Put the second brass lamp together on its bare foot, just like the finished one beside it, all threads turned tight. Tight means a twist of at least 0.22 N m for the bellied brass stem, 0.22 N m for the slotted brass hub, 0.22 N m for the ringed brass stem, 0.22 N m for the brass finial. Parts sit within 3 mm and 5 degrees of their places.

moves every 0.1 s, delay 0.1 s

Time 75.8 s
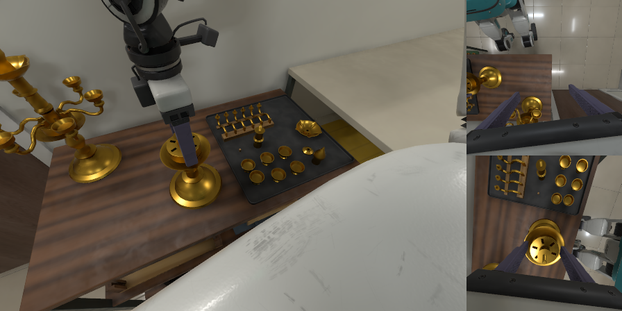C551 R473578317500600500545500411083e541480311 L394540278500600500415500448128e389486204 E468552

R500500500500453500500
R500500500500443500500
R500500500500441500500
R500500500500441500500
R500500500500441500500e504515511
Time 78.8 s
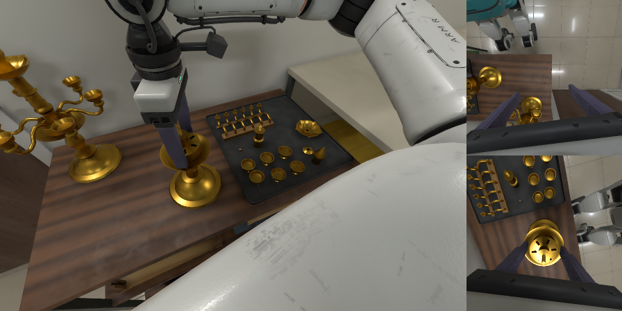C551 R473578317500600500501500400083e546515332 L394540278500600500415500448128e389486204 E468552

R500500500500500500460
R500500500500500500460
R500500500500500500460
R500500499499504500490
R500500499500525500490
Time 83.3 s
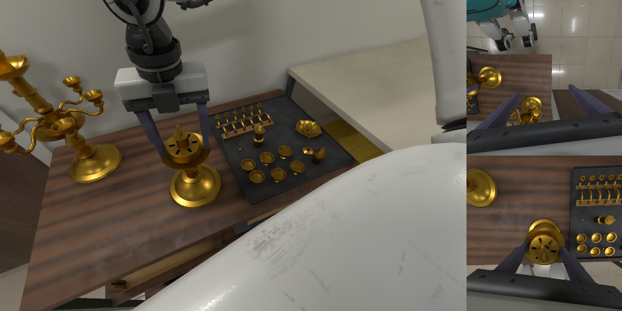C551 R473578316500600500595500531083e546492322 L394540278500600500415500448128e389486204 E468552

R500500500500449500500
R500501500500448500500
R499500500500448500500
R499500500500448500500e500510505
R500500500500448500500
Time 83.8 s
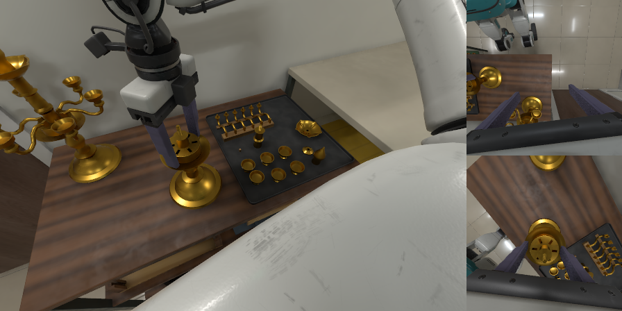C551 R473578316500600500526500597083e546499326 L394540278500600500415500448128e389486204 E468552

R500500500500448500500
R500500500500451500500
R500500500500470500500
R500500500500490500500
hold
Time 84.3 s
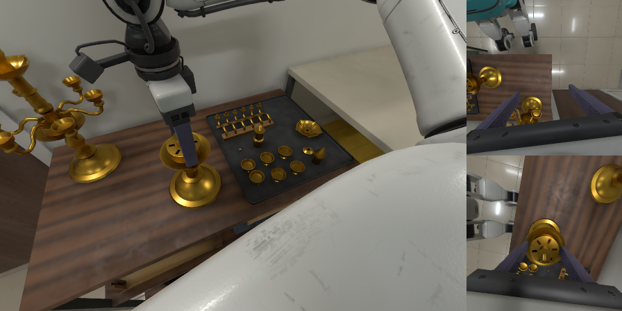C552 R473578317500600500453500588083e547504329 L394540278500600500415500448128e389486204 E468552

hold
R500500500500501500460
R500500500500500500460e499496498
R500500500500500500460
hold
R501500499500500500490
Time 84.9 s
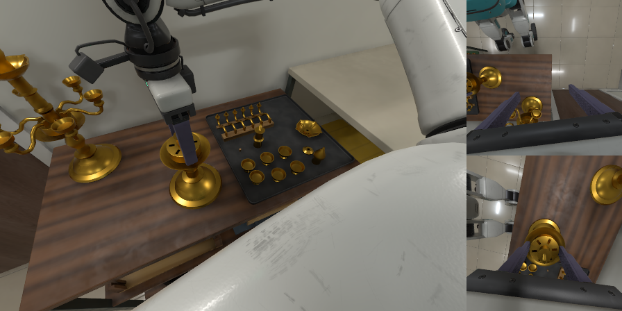C551 R473578317500600500452500588071e547503328 L394540278500600500415500448128e389486204 E468552

R500500499500500500490
R500500499500504500490
R500500499500524500500
R500500499500546500500
R500501499500557500500e499488494
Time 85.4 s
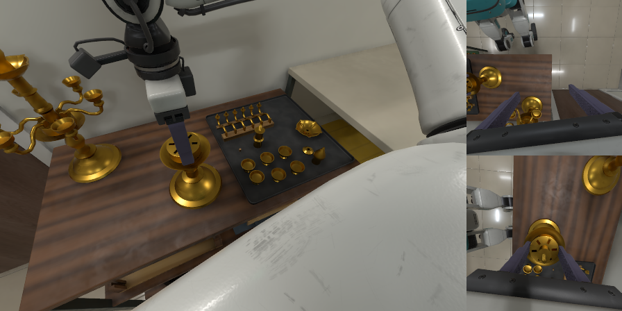C552 R473578317500600500475500597071e547502328 L394540278500600500415500448128e389486204 E468552

R500501499500558500500
R500501499500558500500
R500501499500558500500e499486492
R500501499500558500500
R500501499500558500500
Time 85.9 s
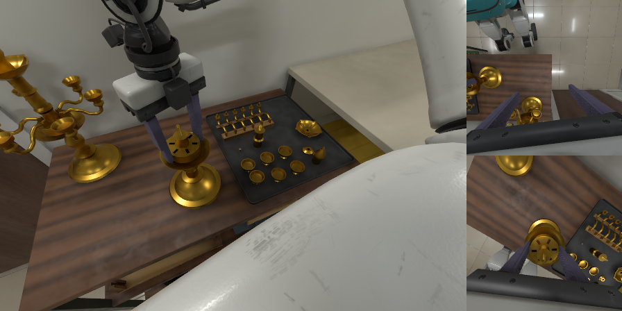C551 R473578317500600500576500566071e546495324 L394540278500600500415500448128e389486204 E468552

R500501499500558500500e497484490
R500501499500558500500
R500501499500558500500
R500501499500554500500
R500501499500533500500
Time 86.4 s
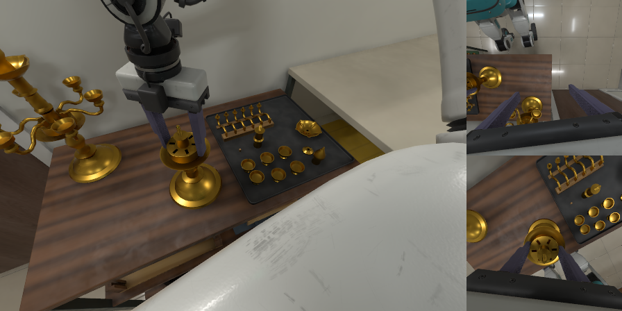C551 R473578317500600500593500463071e544488319 L394540278500600500415500448128e389486204 E468552

R500501499500512500500
hold
hold
R500501499500502500513
hold
hold
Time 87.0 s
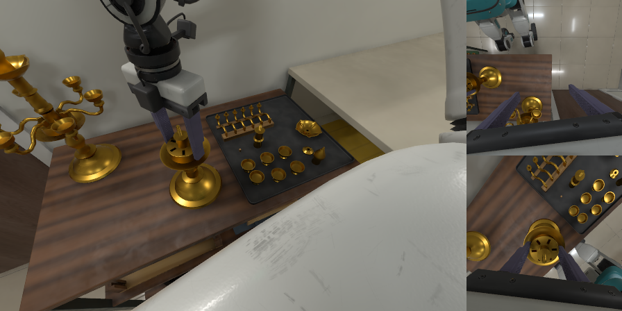C552 R473578317500600500584500446071e543486317 L394540278500600500415500448128e389486204 E468552

hold
hold
hold
R500486501500499501500e504494495
R500474502500497501500
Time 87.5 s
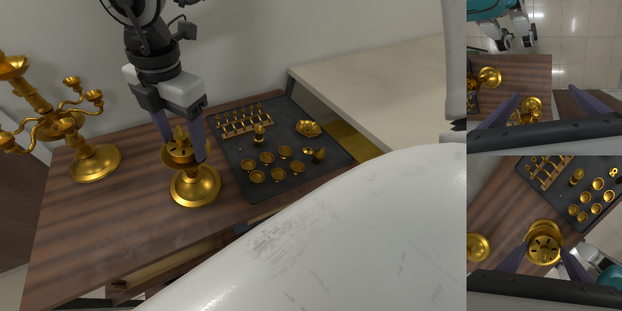C551 R473578316500600500584500445084e543485317 L394540278500600500415500448128e389486204 E468552

R501471503500493500500
R502475504500488499500
R503478507500483500500
R503480509500479500500
R504483510500476500500
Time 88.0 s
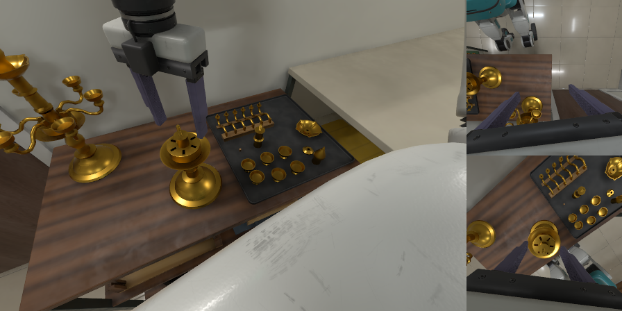C551 R474563319499600500594501465084e548483316 L394540278500600500415500448128e389486204 E468552

R505485511500472500500
R505487513500468500500
R506490515500465499500
R506492516500462499500
R507494516500459500500e505509507
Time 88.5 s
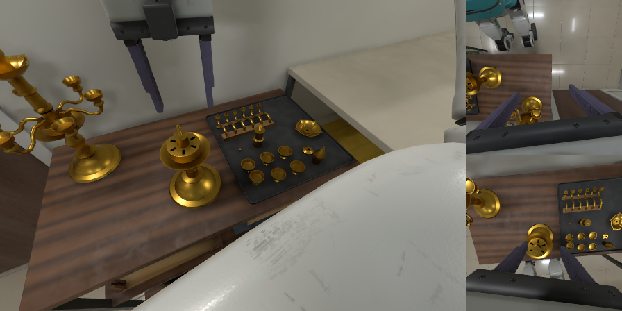C551 R477556326500600500597500523084e551487319 L394540278500600500415500448128e389486204 E468552

R507497518500456500500e506510507
R507499519500454500500e505513509
R508501520500453500500e505514509
R508503520500452500500e505514508
R508506519500451500500e504514508
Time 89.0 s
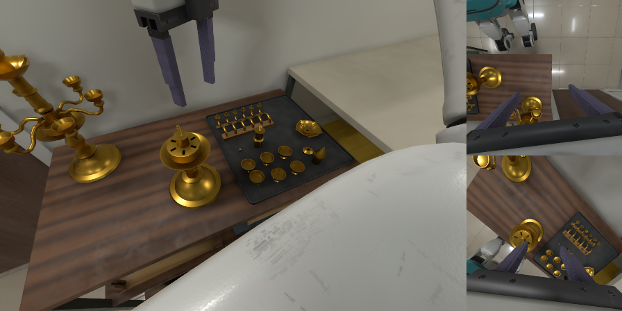C551 R481555336500600499546501589084e554494324 L394540278500600500415500448128e389486204 E468552

R508508520500451500460
R508510520500451500460
R508512520500452500460
R507514519500454500500
R507515518501455500500e504512505
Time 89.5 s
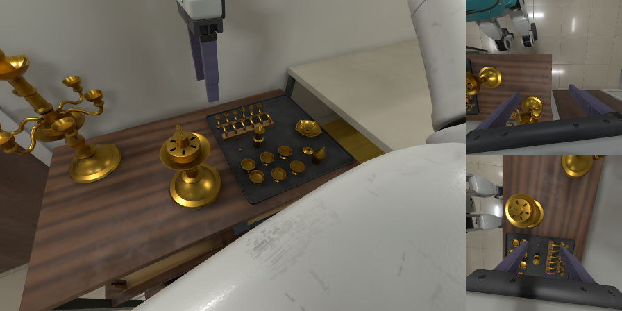C551 R485560346501600499465501594084e557503328 L394540278500600500415500448128e389486204 E468552

R507517518501456500460e505511504
R507519517500458500473e504512504
R506521516500461500500
R506522515500465500500
R505523513500467500500
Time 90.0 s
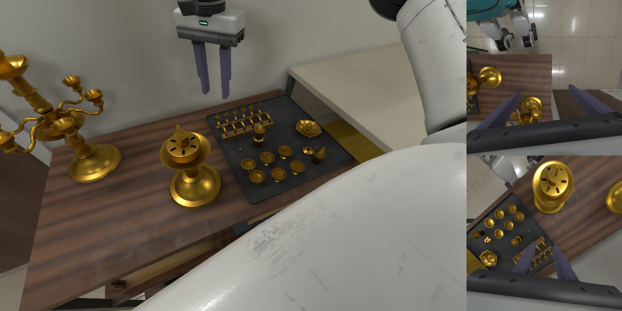C552 R489571356501600500406501533036e559510331 L394540278500600500415500448128e389486204 E468552

R505524512501469500500
R505526511501473500500
R504527510500476500500
R503528508500479500500
R503529507500483500500
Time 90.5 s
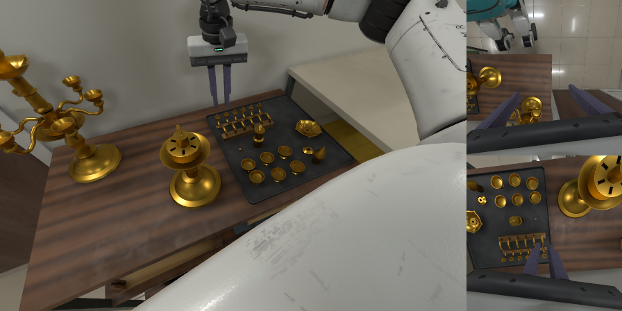C551 R492585362500600500402500481021e561518333 L394540278500600500415500448128e389486204 E468552

R502529505500487500500
R501530504501491500500
R501530503501494500500e500508501
R501528502500497500500e499508501
R500516501500499500500
